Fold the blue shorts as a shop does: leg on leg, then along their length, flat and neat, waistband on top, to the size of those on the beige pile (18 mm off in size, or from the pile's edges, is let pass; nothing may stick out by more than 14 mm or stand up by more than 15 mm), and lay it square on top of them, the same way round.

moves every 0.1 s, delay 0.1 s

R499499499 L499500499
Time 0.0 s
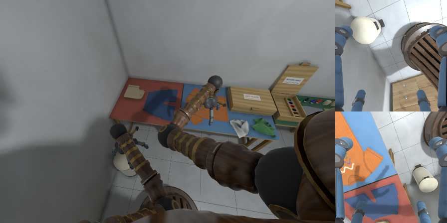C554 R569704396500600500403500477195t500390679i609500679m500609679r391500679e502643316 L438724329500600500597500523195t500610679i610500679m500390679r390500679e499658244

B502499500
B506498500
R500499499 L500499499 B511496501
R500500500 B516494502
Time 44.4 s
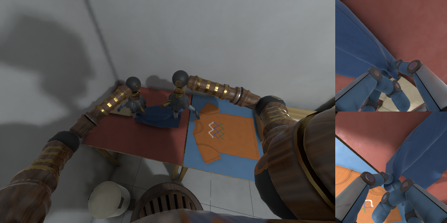C555 R515681372498600492523508597002t500492677i474500613m502513679r364500662e612617337 L448699384491599495481493402003t500510679i474500613m501488679r361500661e393634303

R505505527499505500500 L503501512499496501500
R506507529499506500500e493497506 L502502512500495501500
R507509530499507500500e492497507 L502504512500495502500
R506512529500507499500e490499507 L502505512500495502500
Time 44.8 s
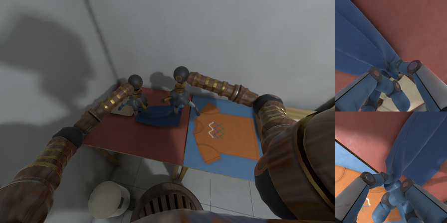C555 R517683383499600491530509595001t500492677i474500613m503513679r364500662e610617339 L449700389490599493488492401003t500510679i474500613m501488679r361500661e397632307

R505515527500507499500e488502506 L503506512501495502500
R505517526500507500500e487503505 L502508511501495502500
R505520523500507500500e487504505 L502509510500495502500
R505521521500507499500 L501509509500495501500
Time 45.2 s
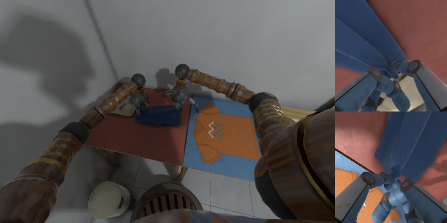C555 R520690396498599489540511591001t500492677i474500613m503513679r364500662e605617341 L450703395488599492496491400003t500510679i474500613m502488679r361500661e403629312

R504522518500507499500 L501510508501495501500
R503522515500506499500 L501510506501495502500
R502522511500505499500 L501510504501495502500
R501520508500505500500 L500509503501496501500
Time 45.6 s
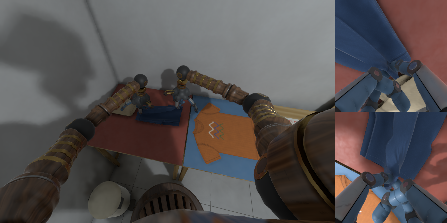C555 R522700404498599487549512586001t500492677i474500613m503513679r364500662e600619342 L451708399486599490504491401003t500510679i474500613m502488679r361500661e409628315

R501517506500505500500e490504502 L500508501500497501500
R501514503500504499500 L500507500500497501500
R500508501 L500503500
hold
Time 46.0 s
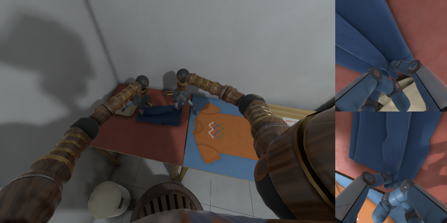C555 R523708408498599486555513582001t500492677i474500613m503513679r364500662e596622343 L451712400485598489510491401003t500510679i474500613m502488679r361500661e413628316

R500499499501500500500
hold
hold
R499493492501499500500 L498497496501501500500
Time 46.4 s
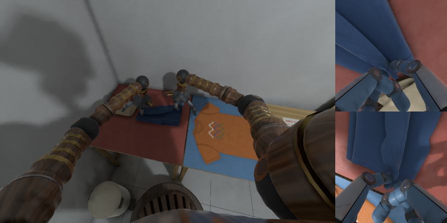C555 R523709408498599487556512582001t500492677i474500613m503513679r364500662e596622342 L451712400485598490510491401003t500510679i474500613m502488679r361500661e413628316

R497487485501497500500 L498495493501503500500
R496483480501495500500 L498492491500504499500
R495481478501494500500 L497491490500504498500
R495480476500494500500e509495498 L497491489500504498500
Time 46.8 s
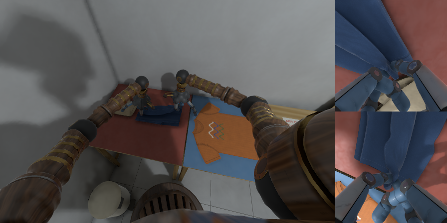C555 R522705403498599488552511585001t500492677i474500613m503513679r364500662e600622340 L451711398485598491506492401003t500510679i474500613m502488679r361500661e409629314

R494479475500494501500e509494499 L497491489500504499500
R494477473500493501500 L497490489499505499500e490499497
R494477472500493500500 L497490488499505498500e489499497
R494477473501494500500 L497490488500504498500
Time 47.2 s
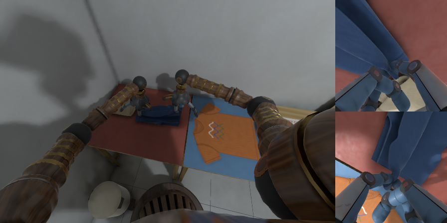C555 R520696392498599489543510590001t500492677i474500613m503513679r364500662e606621338 L450707394486599492499492400003t500510679i474500613m502488679r361500661e404631311

R494477474501494500500 L497491488500504498500
R495479475500494500500 L497491489500504499500
R495481477500494500500 L498491491500504499500
R496484481500495501500 L498492492499504499500
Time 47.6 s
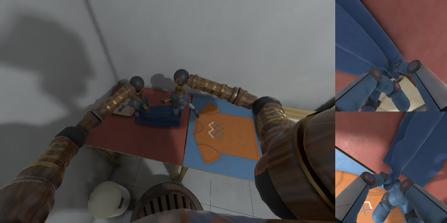C555 R517686381499600491535508593001t500492677i474500613m503513679r364500662e610619337 L449703389488599493492492401003t500510679i474500613m501488679r361500661e398632307

R497487484499496500500e502495502 L498494493499503499500
R498492490499498500500
L499499498
hold
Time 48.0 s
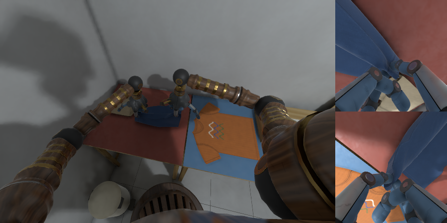C555 R516681375499600492529509595001t500492677i474500613m503513679r364500662e612618337 L448701387490599493488492401003t500510679i474500613m501487679r361500661e396633306

hold
hold
R499499499
hold
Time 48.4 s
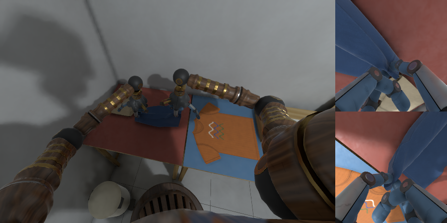C555 R516681375498600491529509595001t500492677i474500613m503513679r364500662e611618337 L448701387490599493488492401003t500510679i474500613m501487679r361500661e396633306

R498499498
hold
hold
hold
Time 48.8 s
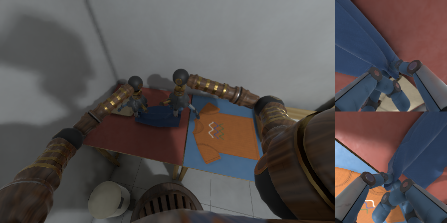C555 R516681374498600491529509595001t500492677i474500613m503513679r364500662e611618337 L448701387490599493488492401003t500510679i474500613m501487679r361500661e396633306

hold
hold
hold
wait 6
R500502503 L499500500
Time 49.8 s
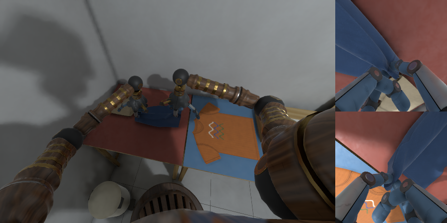C555 R516681374498600491529509595001t500492677i474500613m503513679r364500662e611618337 L448701387490599493488492401003t500510679i474500613m501487679r361500661e396633306

R501507507500502500500 L500502502500499500500
R502510510500503500500 L500504504500498501500
R503512511499503500500 L501505504500498501500
R503513512499503500500 L501505504500498501500
